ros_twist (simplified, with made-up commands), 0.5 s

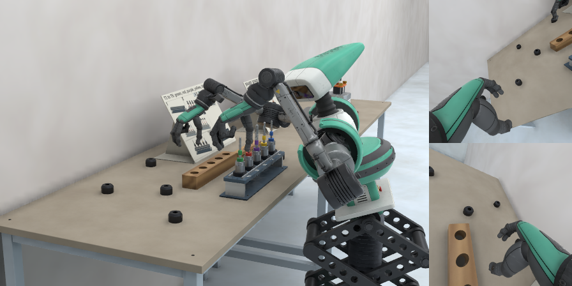R 615 -75 936, 1 2 -100, 83 56 2, 58, tips 15 10 125, 23 83 126, 7 83 125, -10 40 66, -22 39 60. L 362 426 1059, 0 -1 -100, -100 9 0, 60, tips 15 -9 124, 24 -84 125, 7 -84 125, -10 -41 66, -22 -39 60. Base. Camera 87 2038 1473, 19 -95 -24, -98 -20 0

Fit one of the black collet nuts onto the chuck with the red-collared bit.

right_twist: {linear: {x: 0.178, y: -0.121, z: -0.072}, angular: {x: -0.03, y: 0.01, z: -0.54}}
right_gripper: {position: 0.058}
right_thumb: {thumb_x: 0.000, thumb_y: 0.000, thumb_z: 0.000}
right_index: {index_x: 0.000, index_y: 0.000, index_z: 0.000}
right_middle: {middle_x: 0.000, middle_y: 0.000, middle_z: 0.000}
right_ring: {ring_x: 0.000, ring_y: 0.000, ring_z: 0.000}
right_little: {little_x: 0.000, little_y: 0.000, little_z: 0.000}
left_twist: {linear: {x: 0.000, y: 0.000, z: 0.000}, angular: {x: 0.00, y: 0.00, z: 0.00}}
left_gripper: {position: 0.060}
left_thumb: {thumb_x: 0.000, thumb_y: 0.000, thumb_z: 0.000}
left_index: {index_x: 0.000, index_y: 0.000, index_z: 0.000}
left_middle: {middle_x: 0.000, middle_y: 0.000, middle_z: 0.000}
left_ring: {ring_x: 0.000, ring_y: 0.000, ring_z: 0.000}
left_little: {little_x: 0.000, little_y: 0.000, little_z: 0.000}
cmd_vel: {linear: {x: 0.000, y: 0.000}, angular: {z: 0.000}}
